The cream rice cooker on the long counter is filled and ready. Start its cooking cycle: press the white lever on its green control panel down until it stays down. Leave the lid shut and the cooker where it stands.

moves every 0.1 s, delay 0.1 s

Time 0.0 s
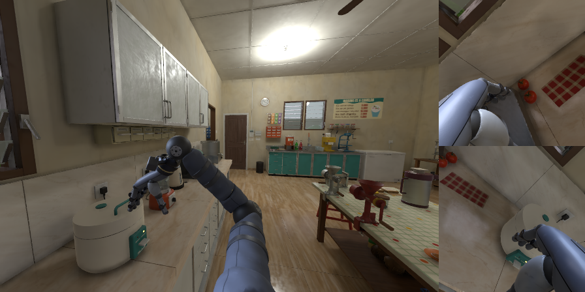C505 R444560360500600500402500520096t515488623i521606624m504606625r487607622l472604602e523568364 L363560267500600500598500480096t515512623i521394624m504394625r487393622l472396602e404544189

hold
Rt507504501i500503499m500501500
Rt537527501i501509496m500509499r500504499
Rt558557487i503525486m500522495r499513495l497504497
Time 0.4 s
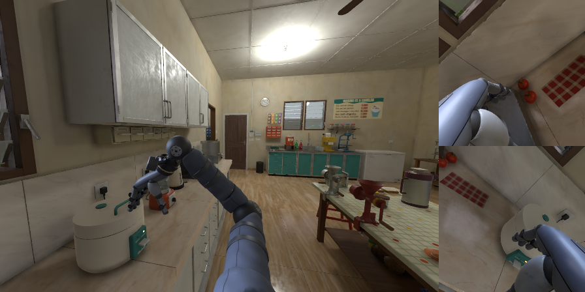C505 R444560360500600500402500520096t519490624i521607624m504607625r487607622l472604602e523568364 L363560267500600500598500480096t515512623i521394624m504394625r487393622l472396602e404544189

Rt552583467i505531479m500539482r497528485l494509493
Rt513589453i505531475m500536479r495531480l490516486
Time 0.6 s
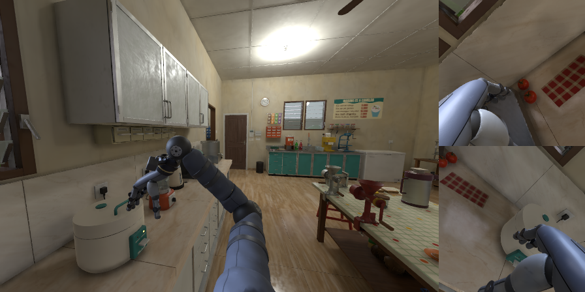C505 R444560360500600500402500520090t550510624i522614621m504616624r487611620l471605602e523568364 L363560267500600500598500480096t515512623i521394624m504394625r487393622l472396602e404544189

Rt487564462l491516485
Rt479533481i501503496m501507493r498509492l494508492
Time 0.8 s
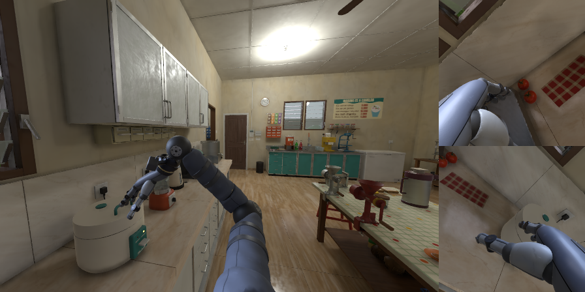C505 R444560360500600500402500520057t581568595i526637605m504643611r485632609l467611598e523568364 L363560267500600500598500480096t515512623i521394624m504394625r487393622l472396602e404544189

Rt488510495i500499501m501499501r500503497l497503497
Rt494498506i501490510m500473517r501489509l499499500
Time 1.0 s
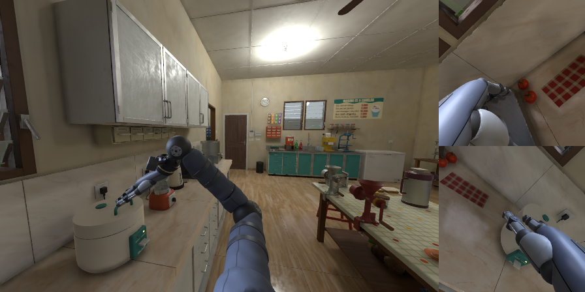C505 R444560360500600500402500520031t562600576i527641600m504651604r483642601l462618591e523568364 L363560267500600500598500480096t515512623i521394624m504394625r487393622l472396602e404544189

Rt490490513i502482514m500417515r503441520l502475513
Rt483483516i503476516m501394474r506401493l511433505
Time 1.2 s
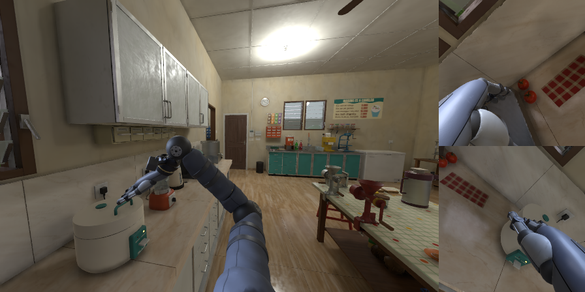C505 R444560360500600500402500520022t558599580i527635606m504636615r483636606l461617592e523568364 L363560267500600500598500480096t515512623i521394624m504394625r487393622l472396602e404544189

Rt477482513i502482511m501419446r506411452l516422472
Rt483487506r504453439l513446453
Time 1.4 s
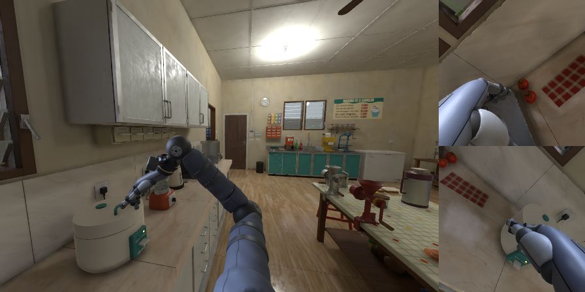C505 R444560360500600500402500520000t551592589i528621617m504572620r486585620l466590606e523568364 L363560267500600500598500480096t515512623i521394624m504394625r487393622l472396602e404544189

Rt489495502i500498500m500496477l507483459
Rt496497499i500501499m500500493l503500484
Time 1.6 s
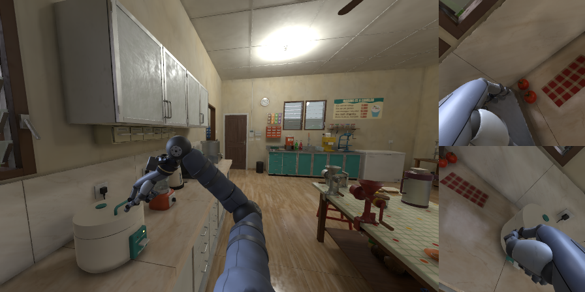C505 R444560360500600500402500520000t536582595i529610622m505539574r489537572l476537574e523568364 L363560267500600500598500480096t515512623i521394624m504394625r487393622l472396602e404544189

Rt499498500i500500499m500501495r500500496l501500494
R500506505500501501500t500498501i501503498m500501496l500501496
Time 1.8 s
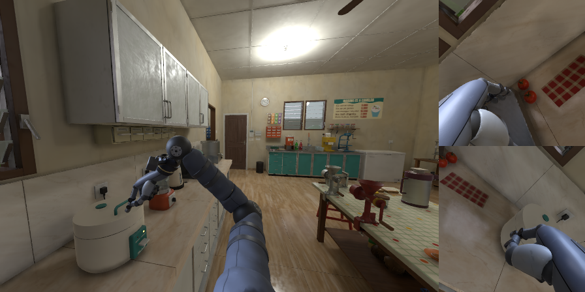C505 R444560360500600500402500520000t533580594i528608623m505539568r490538560l478537558e523568364 L363560267500600500598500480096t515512623i521394624m504394625r487393622l472396602e404544189

R499516513501501502500t500499500i501503498m500501497l500500498
R499527523501502503500l500501499e514520495
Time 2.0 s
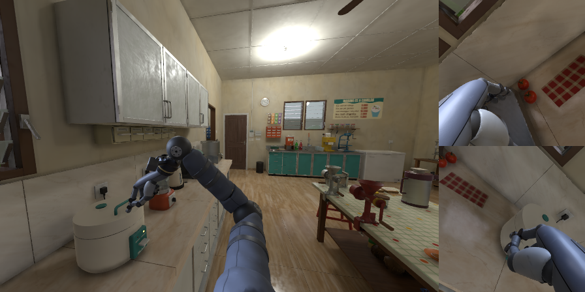C505 R444562362499600500402499521000t533579595i528606624m505540565r490537558l478537555e525570363 L363560267500600500598500480096t515512623i521394624m504394625r487393622l472396602e405544190

R499535530501503505500l500501499e518526493
R498540534501504506500i500504498
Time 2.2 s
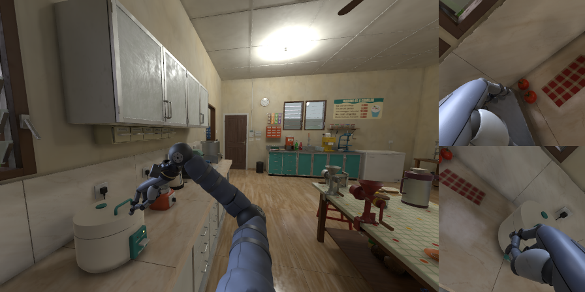C505 R443569368496600501403496523000t533578594i529606624m505540564r490537558l478537555e529576362 L363560267500600500598500480096t515512623i521394624m504394625r487393622l472396602e404544190

R498542535502504505500
R498541534502503505500e514522491
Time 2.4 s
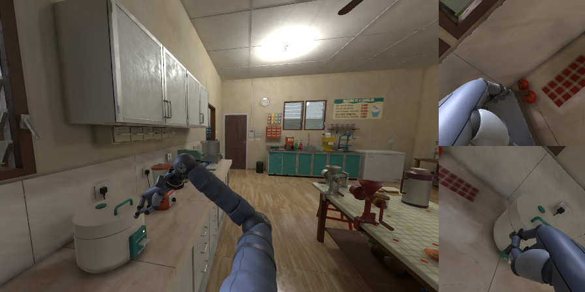C505 R442578376492600502404492525000t533578594i528606624m505540564r490537558l478538554e533580359 L363560267500600500598500480096t515512623i521394624m504394625r487393622l472396602e404544189

R498540534502503506500e511522491
R497540534502504506500e511518491
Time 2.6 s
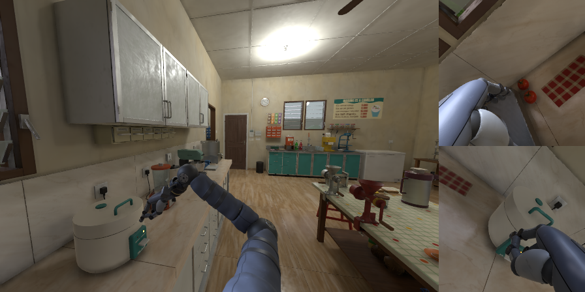C505 R442587383489599503404488527000t533578594i528606624m505540564r490537558l478538554e536585358 L363560267500600500598500480096t515512623i521394624m504394625r487393622l472396602e404544190

R498541534502504505500e510513492
R498541534502504505500e508511493
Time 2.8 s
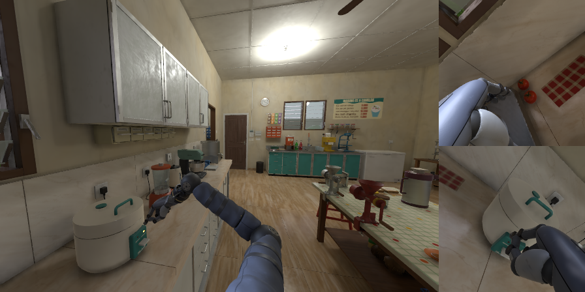C505 R441596391485599505406484530000t533578594i528606624m505540564r490537558l478538554e538588356 L363560267500600500598500480096t515512623i521394624m504394625r487393622l472396602e404544189

R498541534502504506500e505509495
R498534529502503505500
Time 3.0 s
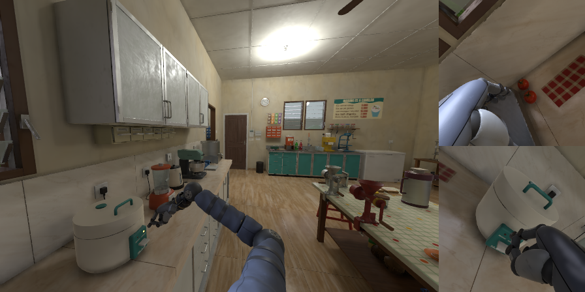C505 R441606399481598507407480532000t533578594i528606624m505540564r490537558l478538554e539590355 L363560267500600500598500480096t515512623i521394624m504394625r487393622l472396602e404544189

R499525521501502504500
R499513512
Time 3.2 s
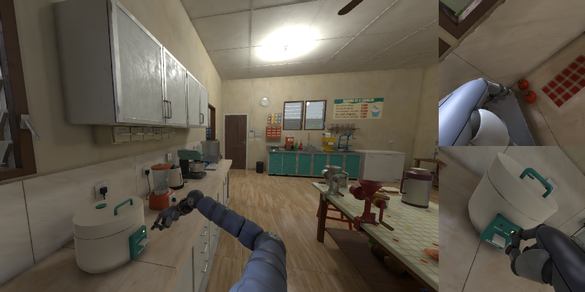C505 R440613405478597508409477534000t533578594i528606624m505540564r490537558l478538554e539591354 L363560267500600500598500480096t515512623i521394624m504394625r487393622l472396602e404544189

R500504504501501501500
hold
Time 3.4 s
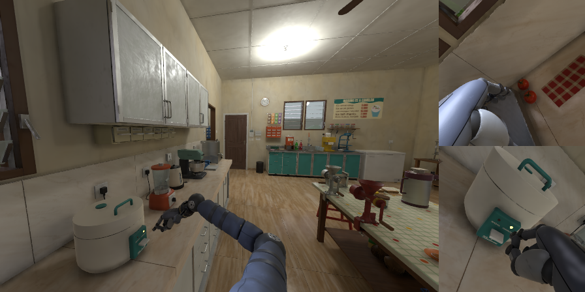C505 R440615407477597508409475534000t533578594i528606624m505540564r490537558l478538554e539592354 L363560267500600500598500480096t515512623i521394624m504394625r487393622l472396602e404544189

hold
hold
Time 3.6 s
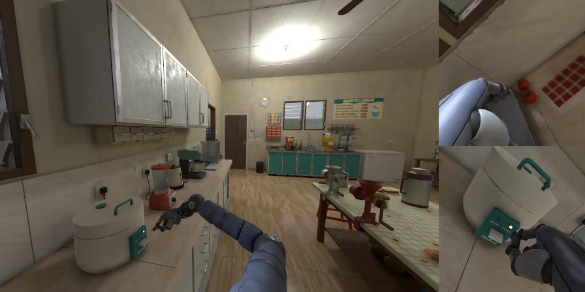C505 R440615407477597509410475535000t533578594i528606624m505540564r490537558l478538554e539592354 L363560267500600500598500480096t515512623i521394624m504394625r487393622l472396602e404544190

R500500500
R497501500
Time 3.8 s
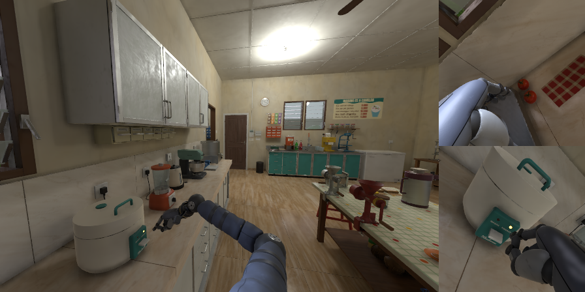C505 R440615407477597509410475535000t533578594i528606624m505540564r490537558l478538554e539592354 L363560267500600500598500480096t515512623i521394624m504394625r487393622l472396602e404544189

R487505500
R477509501
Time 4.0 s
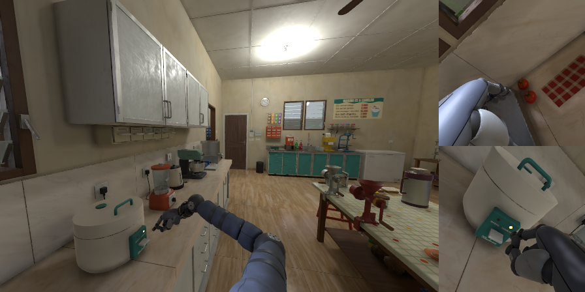C505 R438616407477597509410475535000t533578594i528606624m505540564r490537558l478538554e537591355 L363560267500600500598500480096t515512623i521394624m504394625r487393622l472396602e404544189

R475515502
R480521501
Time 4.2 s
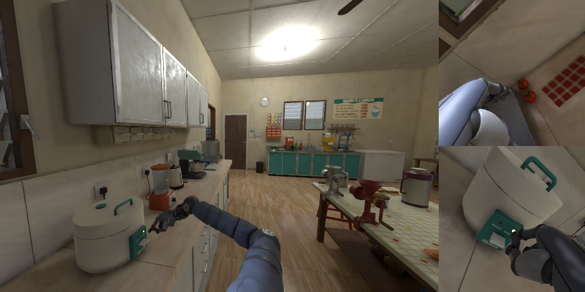C505 R432619408477597509410475535000t533578594i528606624m505540564r490537558l478538554e534588357 L363560267500600500598500480096t515512623i521394624m504394625r487393622l472396602e404544189

R487526500
R493527500e496494503
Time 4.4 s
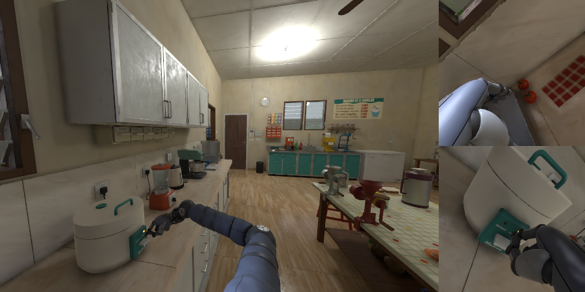C505 R429625408477597509409475535000t533578594i528606624m505540564r490537558l478538554e532587358 L363560267500600500598500480096t515512623i521394624m504394625r487393622l472396602e405544189

R497522500
R499518500
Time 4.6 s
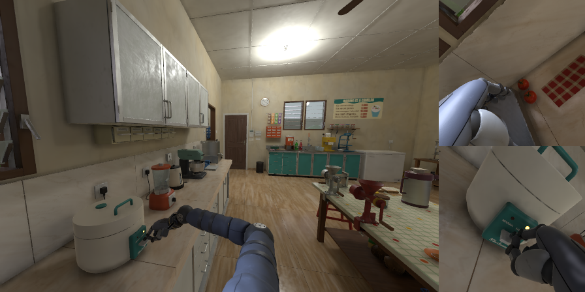C505 R428630408477597509410475535000t533578594i528606624m505540564r490537558l478538554e532586359 L363560267500600500598500480096t515512623i521394624m504394625r487393622l472396602e404544189

R500515500i501503498
R500513500i501504497
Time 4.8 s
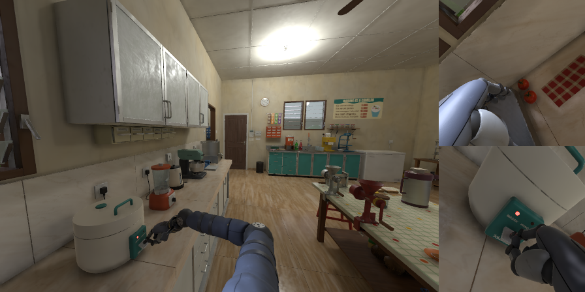C505 R428633408477597509410475535000t533578594i528606624m505540564r490537558l478538554e531586359 L363560267500600500598500480096t515512623i521394624m504394625r487393622l472396602e404544190

R500508500
Ri501504497
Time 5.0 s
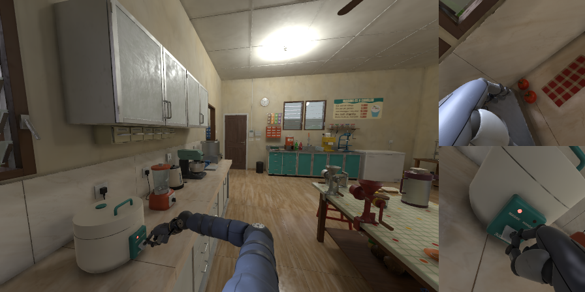C505 R428634408475596510410473534000t533578594i528608623m505540564r490537558l478538554e531586359 L363560267500600500598500480096t515512623i521394624m504394625r487393622l472396602e404544190

R499506501499500498500i501503497
hold
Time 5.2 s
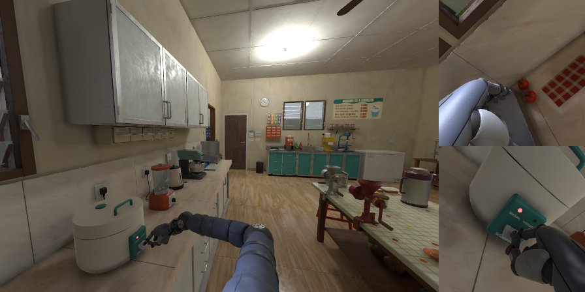C505 R427634408475596510410473535000t533578594i529609623m505540564r490537558l478538554e531587359 L363560267500600500598500480096t515512623i521394624m504394625r487393622l472396602e404544190

Ri501503496
R499505500i500503496
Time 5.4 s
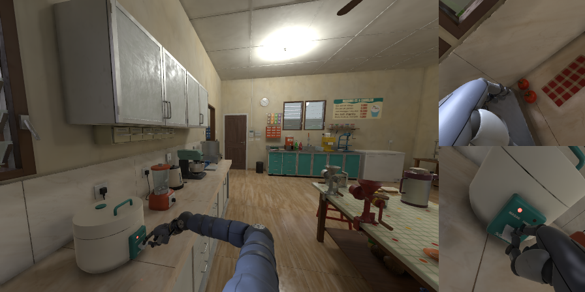C505 R428634408475596509410473535000t533578594i529611620m505540564r490537558l478538554e531587359 L363560267500600500598500480096t515512623i521394624m504394625r487393622l472396602e404544190

R499501500i500501497
R499497500i500501499
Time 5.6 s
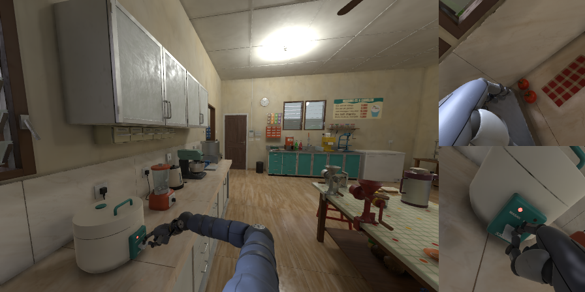C505 R428635408475596509410474535000t533578594i529612618m505540564r490537558l478538554e531587359 L363560267500600500598500480096t515512623i521394624m504394625r487393622l472396602e404544190

R499495500
R500495500i500499501
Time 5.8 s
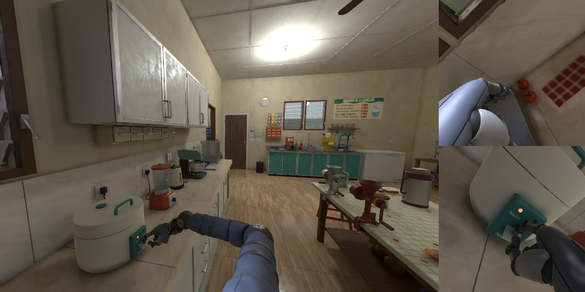C505 R428634408476597509410475535000t533578594i529612618m505540564r490537558l478538554e532586359 L363560267500600500598500480096t515512623i521394624m504394625r487393622l472396602e405544189

R500496500i501501500 L501499499
R500496500i500500502
